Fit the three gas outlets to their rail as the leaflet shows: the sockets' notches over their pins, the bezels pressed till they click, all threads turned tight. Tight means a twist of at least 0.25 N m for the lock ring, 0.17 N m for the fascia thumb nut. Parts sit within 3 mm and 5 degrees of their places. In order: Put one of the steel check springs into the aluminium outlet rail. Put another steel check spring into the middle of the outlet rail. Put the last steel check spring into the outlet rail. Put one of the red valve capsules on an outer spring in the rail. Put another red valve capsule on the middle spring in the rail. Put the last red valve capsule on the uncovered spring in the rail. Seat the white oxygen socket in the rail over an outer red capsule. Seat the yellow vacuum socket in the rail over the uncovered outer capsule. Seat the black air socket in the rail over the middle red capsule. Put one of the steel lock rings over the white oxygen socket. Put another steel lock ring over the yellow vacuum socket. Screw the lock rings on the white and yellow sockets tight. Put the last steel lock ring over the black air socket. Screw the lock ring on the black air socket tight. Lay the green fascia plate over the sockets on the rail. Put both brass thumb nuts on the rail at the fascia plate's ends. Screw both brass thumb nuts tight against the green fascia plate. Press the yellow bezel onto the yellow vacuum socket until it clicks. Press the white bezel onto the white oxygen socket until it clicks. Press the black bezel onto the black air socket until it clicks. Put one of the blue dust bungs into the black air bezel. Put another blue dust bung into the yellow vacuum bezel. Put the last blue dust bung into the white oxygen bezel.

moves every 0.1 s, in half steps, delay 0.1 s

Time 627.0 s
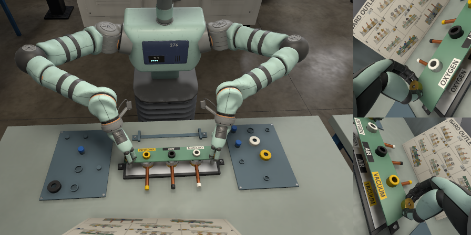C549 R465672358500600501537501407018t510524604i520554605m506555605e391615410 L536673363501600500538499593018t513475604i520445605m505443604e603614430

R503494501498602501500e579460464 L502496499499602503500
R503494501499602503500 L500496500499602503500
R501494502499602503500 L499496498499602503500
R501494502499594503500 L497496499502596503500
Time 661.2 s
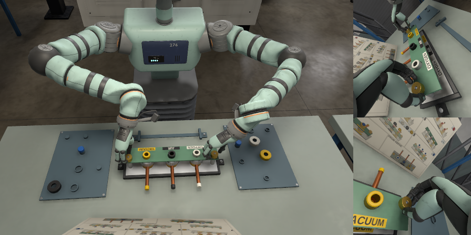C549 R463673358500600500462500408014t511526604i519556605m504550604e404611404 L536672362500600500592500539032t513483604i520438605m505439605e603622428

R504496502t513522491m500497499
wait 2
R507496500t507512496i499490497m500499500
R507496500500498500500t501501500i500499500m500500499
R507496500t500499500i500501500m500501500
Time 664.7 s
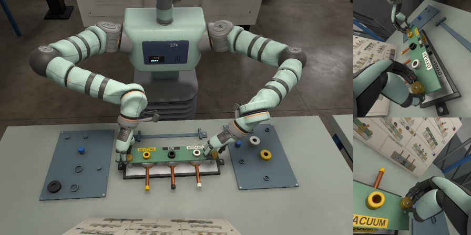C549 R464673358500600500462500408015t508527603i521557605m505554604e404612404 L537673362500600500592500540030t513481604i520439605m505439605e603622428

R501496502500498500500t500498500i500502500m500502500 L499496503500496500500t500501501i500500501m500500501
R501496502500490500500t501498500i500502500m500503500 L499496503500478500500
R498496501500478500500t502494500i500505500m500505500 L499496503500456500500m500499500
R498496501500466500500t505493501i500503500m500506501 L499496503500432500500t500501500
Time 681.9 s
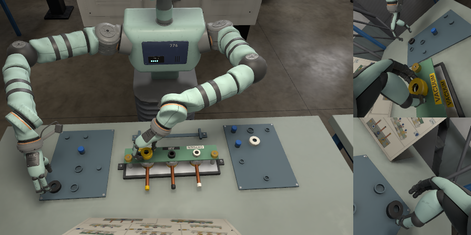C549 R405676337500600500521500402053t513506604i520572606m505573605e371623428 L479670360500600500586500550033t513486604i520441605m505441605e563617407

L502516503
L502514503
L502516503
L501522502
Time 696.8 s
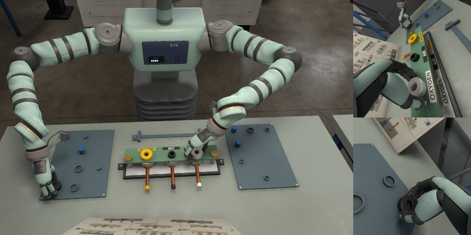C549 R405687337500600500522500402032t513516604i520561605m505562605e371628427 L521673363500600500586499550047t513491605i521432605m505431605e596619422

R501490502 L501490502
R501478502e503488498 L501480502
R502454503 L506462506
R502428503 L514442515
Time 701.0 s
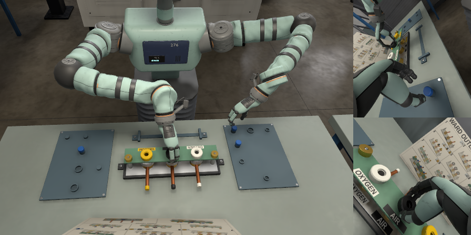C549 R501672362500600500522500402032t513517604i520561605m505562605e422618397 L562673400500600500586500550036t513485605i520437605m505437605e622612470

R497516502
R497520502
R498522501
R497520499
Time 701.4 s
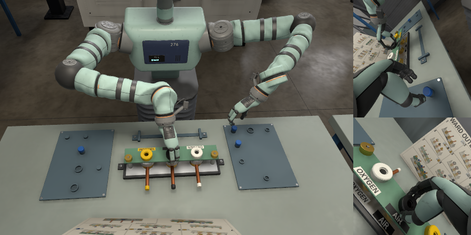C549 R501673362500600499521499402032t512517604i520561605m505562605e422619397 L562673401500600500586500550036t513485605i520437605m505437605e622612469

hold
R497514502
R497508502
R497500502
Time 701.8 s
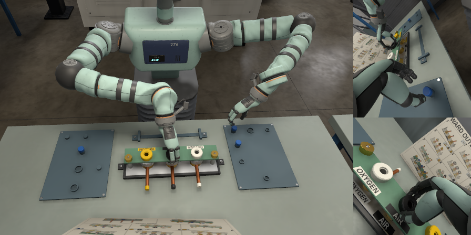C549 R501673362500600499521499402032t512516604i520560605m505562604e422620397 L562673400500600500586500550036t513485605i520437605m505437605e622613469

R497496502
R497496502
hold
hold
L497508502
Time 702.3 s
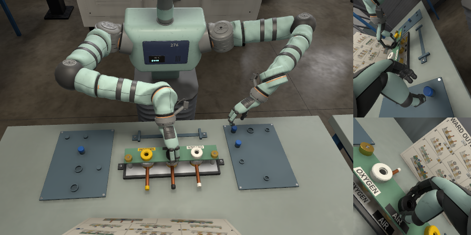C549 R501673362500600500521500402032t513516604i520561605m505562604e422619397 L562673400500600500586500550036t513485605i520437605m505437605e622612470

L495520503
L495534503
L497542502
L497536502
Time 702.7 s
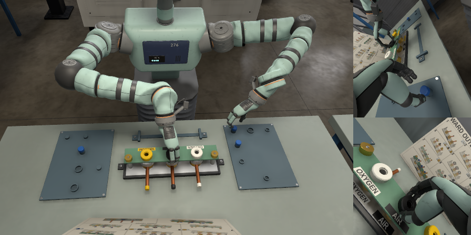C549 R501673362500600500521500402032t513516604i520561605m505562604e422619397 L561679400500600500586500550036t513485605i520437605m505437605e622615467

L497522502
L497510502500500500500
hold
hold
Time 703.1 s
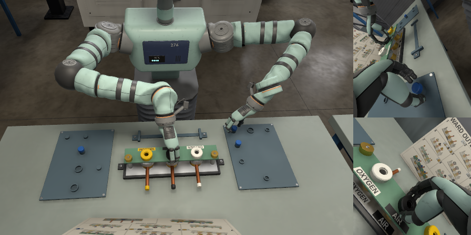C549 R501673362500600500521500402032t513516604i520561605m505562604e422619397 L561684400500600500586500550036t513485605i520437605m505437605e622616466

L498496501t500497500i500502500m500502500
Lt500495500i500505500m500504500
Lm500504500
Lt500495500i500505500m500504500
Lt500496500i500505500m500504500
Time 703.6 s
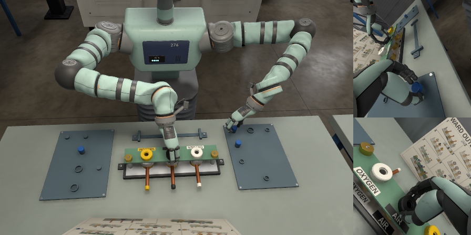C549 R501673362500600500521500402032t513516604i520561605m505562604e422619397 L561684400500600500586500550028t513481605i520441605m505440605e622616466

Lt500496500i500505500m500504500
Lt500495500i500505500m500504500
Li500505500m500504500
Lt500498500i500505500m500504500
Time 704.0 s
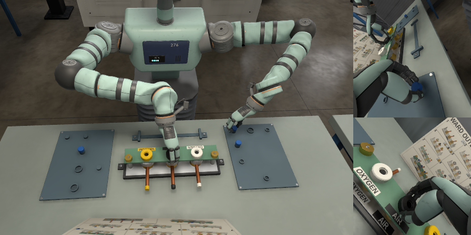C549 R501673362500600500521500402032t513516604i520561605m505562604e422619397 L561684400500600500586500550018t513476605i520447606m505445605e622616466

Li500501500m500500501
Lt501492498i499503499m500502499
Lt501486496i499505498m500504498
Lt502482494i499508497m500507497
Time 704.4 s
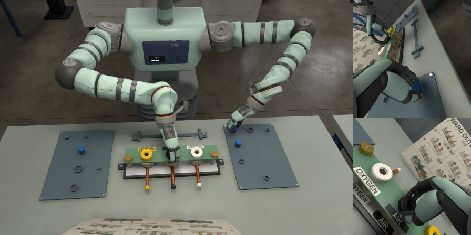C549 R501673362500600500521500402032t513516604i520561605m505562604e422619397 L561684400500600500586500550017t513476605i520447606m505446605e622616466

hold
Li499509497m499508497
hold
hold
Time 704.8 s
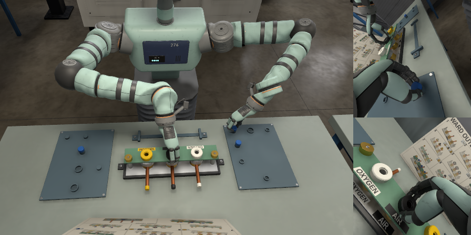C549 R501673362500600500521500402032t513516604i520561605m505562604e422619397 L561684400500600500586500550015t513474604i521448605m505446605e622616466

hold
hold
L496496500
hold
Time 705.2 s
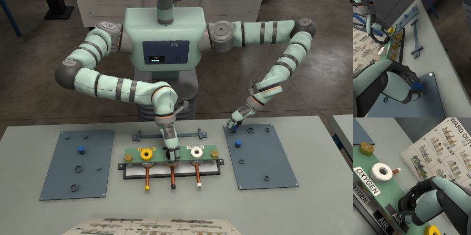C549 R501673362500600500521500402032t513516604i520561605m505562604e422619397 L561684400500600500586500550014t513474604i521449605m505447605e622616466

hold
Rt502522494i499489498m500489497
Rt500508499i500496499m500496499
Rt500499500i500501500m500501500
Rt500499500m500501500
Rt500499500i499502500m500502500
Rt500498500i500502500m500502500
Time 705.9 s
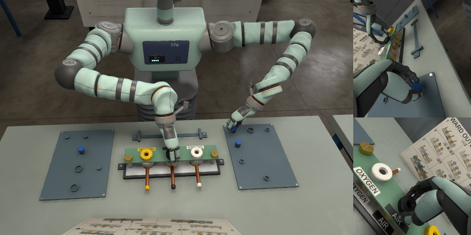C549 R501673362500600500521500402036t513514604i521562605m505564605e422619397 L561684400500600500586500550014t513475604i521449605m505447605e622616466

Rt500494500i500506500m500506500
Rt500495500i500506500
Rt500497500i500504500m500503500
Rt500500501
R497494502t500501500 L497494502
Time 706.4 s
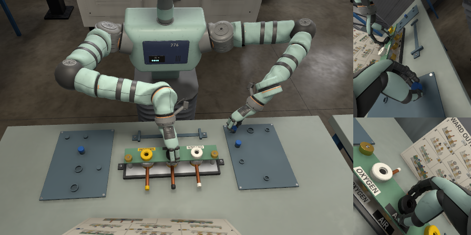C549 R501673362500600500521500402047t513509604i520568605m505569605e422619397 L561684400500600500586500550014t513475604i521449605m505447605e622616466

R497484502 L497484502
R495468503t500503500i500497501m500498501 L497468502
R483448503t500505500i500495501m500496501 L497442502
R465438507m500496500 L495420499
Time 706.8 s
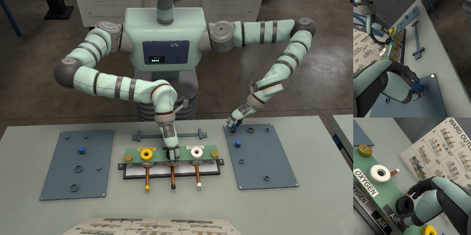C549 R500670362500600500522500402045t513510604i520568605m505568605e421617397 L561681400500600500586500550014t513475604i521449605m505447605e622615467

R433458513t500504500i499498500m500498500 L480410491e493478492
R405486513t501512498i499494499m500494499 L463416481
R393500513t500501500i500500499m500499500 L437444466
R392506514 L419474455
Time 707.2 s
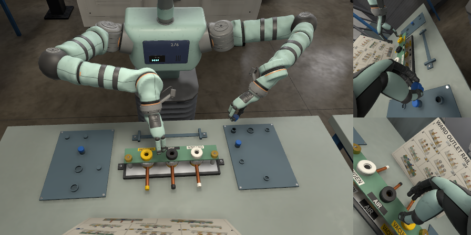C549 R484662364500600499522499402031t513519604i520562605m505563605e403613404 L556662397500600500586500550014t513474604i521449605m505447605e620611462

R393506513 L415490449
R394504515t500497500 L412496448e458504404
R393502516e418498566 L411498449e448500406
R391502517t500499500 L412498451e442500411
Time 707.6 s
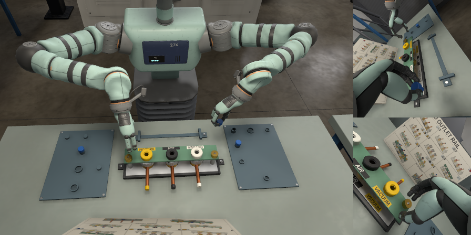C549 R464663366501600500522499402035t513516604i520564605m505564605e388614413 L540660387500600501587499550014t513474604i521449605m505447605e614611446

R394502518 L412498451
R395504516 L412498451
R394504515 L412498448
R396506514 L415500449
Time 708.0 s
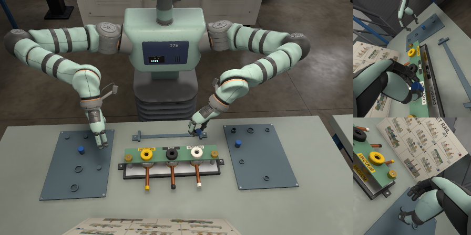C549 R438664369500600500522500402036t513515604i520564605m505564605e368613436 L518660374500600501587499550014t513474604i521449605m505447605e596611424

R406516515 L420504453t500484495i497508497m501507497
R422526514 L430508458
R454530509 L455514471
R483526503 L480520486
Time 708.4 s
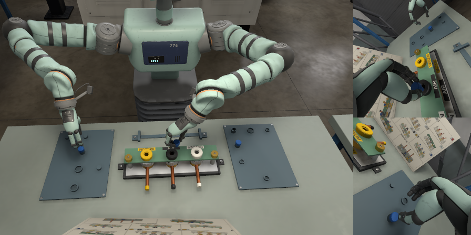C549 R420668372501600500522500402036t513515604i520564605m505564605e363612448 L502661364500600501587499550015t512475604i520449605m506447605e584613415

R501514502 L498514497
R504502502
L502498503
hold
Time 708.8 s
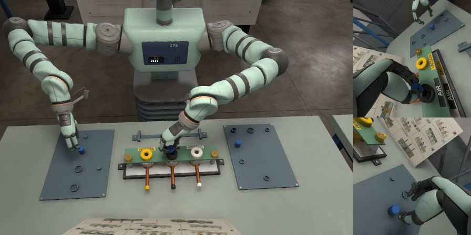C549 R418672372500600500522500402036t513515604i520564605m505564605e363613449 L500664362500600500586500550015t512475604i519449605m506446605e581615413

Lt503483495
hold
R505496501 L504498502
L507498503
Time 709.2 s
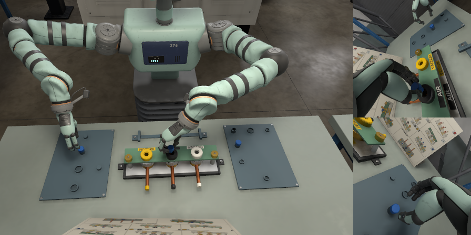C549 R418672372500600500521500402036t513515604i520564605m505564605e363613449 L499664362500600500586500550015t512475604i519449605m506447605e581615413

R504496502
hold
hold
R504508502 L504502502
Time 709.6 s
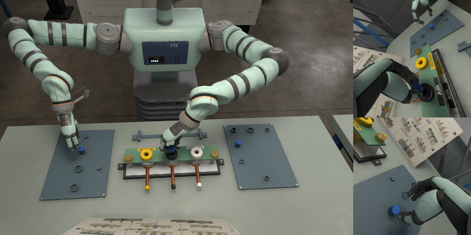C549 R418672372500600500521500402036t513515604i520564605m505564605e363613448 L500664362500600500586500550015t512475605i519449605m506447605e581615413

R504522502 L505508504
R504536502 L504514502
R502542503 L502520503e495508496
R501536502 L502520503
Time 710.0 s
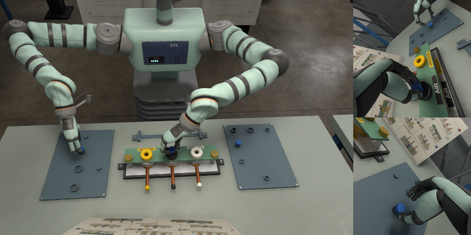C549 R418679372500600500522500402036t513515604i520564605m505564605e363614447 L500667362500600500586500550015t512475605i519449605m506447605e582616413

R501524502 L502514503
R502510503 L502506503
hold
hold
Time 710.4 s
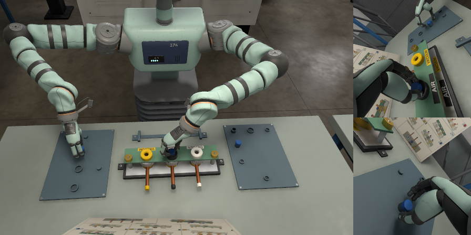C549 R418684372500600500521500402036t513515604i520564605m505564605e363616445 L500669362500600500586500550015t512474605i519449605m506446605e582617413

Rt500503500i500498500m500497500 Lt502487496i499506498m499506497
Rt500505500i500496500m500495500 Lt501496499i500502499m500502499
Lt500501500i500499500m500499500
Rt500504500i500496500m500495500 Lt500502500i500499500
Rt500504500i500496500m500495500 Lt500502500i499498500m500498500
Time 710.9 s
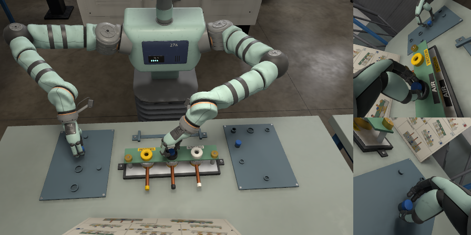C549 R418684372500600500521500402028t513519604i520560605m505559605e363616445 L500669362500600500586500550017t512475604i520447605m506445605e582617413

Rt500504500m500495500 Lt500503500i500498500m500498500
Rt500504500i500496500m500495500 Lt500506500i500493500m500494500
Rt500504500i500496500m500495500 Li500492500m500493500
Rt500504500m500495500 L501500502t501504500i500491501m500493501
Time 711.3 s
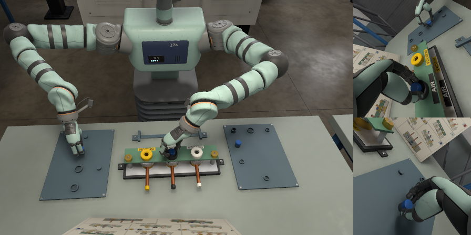C549 R419684372500600500522500402020t513523605i520556605m505554605e363616445 L500670362500600500586500550024t512480605i519445605m506442605e582617413

Rt500499500i500496501m501500500 Lt501501500i501492501m500494501
Ri500496501 Li501498500
Ri500495500m500501499 Li500501500
Ri500493500 Li500503500m500497501
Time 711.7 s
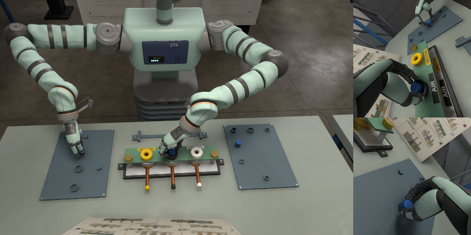C549 R419684372500600500522500402019t513522605i520553606m506554606e363616445 L500670362500600500586500550032t513482605i520437605m506438605e582617413

Rt500508498i499497499m500496499 Lm500503500
Rt501514496i499496498m500494498 Lm500504500
Rt501516496i498495497m500494498
Rt502513497
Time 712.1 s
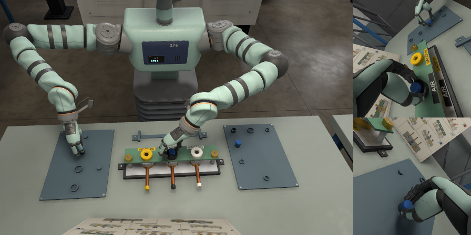C549 R419684372500600500521500402016t513523604i520551606m506552605e363616445 L500670362500600500586500550031t513482605i520440605m506438605e582617413

hold
Rt501512497
Lm500502500
hold
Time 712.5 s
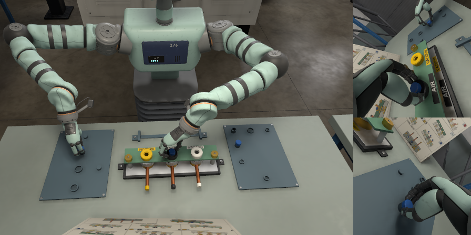C549 R418684372500600500521500402015t513524604i520551605m506552605e363616445 L500670362500600500586500550030t513482605i520440605m506439606e582617413

R501494502 L502494503m499502499
R501482502 L502484503
R501466502 L504470502t500502500i500497500m499499499
R502440503 L516452507t500503500m500497500
R507418503 L533442513i500497500m501496500
